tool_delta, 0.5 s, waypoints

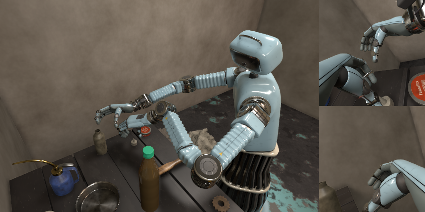R -261 653 801, -18 49 -85, -97 -25 7, 78, tips 16 42 127, 25 136 128, 6 136 127, -11 137 122, -27 139 107. L -121 663 733, 0 100 0, 97 0 -25, 52, tips 16 -55 128, 25 -123 127, 6 -124 128, -11 -124 122, -28 -127 106. Camera 730, 0 56 83, 100 -1 0

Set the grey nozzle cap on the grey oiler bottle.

R501500500500500500499t500500500i500500500m500500500r500500500l500500500 L499499520500500499494t500498500i500501500m500501500r500504500l500504500
